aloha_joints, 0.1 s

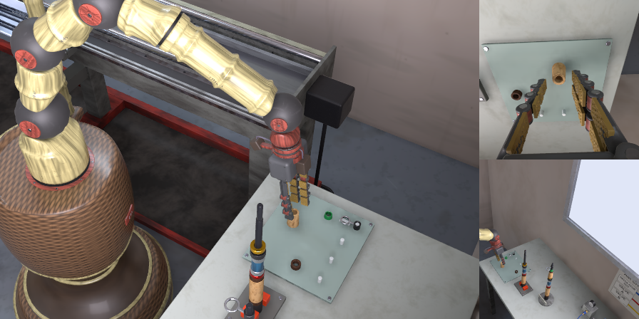R joints 5 13 27 83 -4 46 17, 672 -74 74, 17 -7 -98, 34 94 -1, 43. Torso joints 20. Camera 707 -914 1166, -13 65 -75, 98 20 0
[0.094, 0.229, 0.475, 1.456, -0.069, 0.806, 0.298, 0.33, 0.020]

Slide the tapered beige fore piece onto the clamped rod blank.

[0.095, 0.242, 0.490, 1.460, -0.071, 0.773, 0.300, 0.33, 0.020]
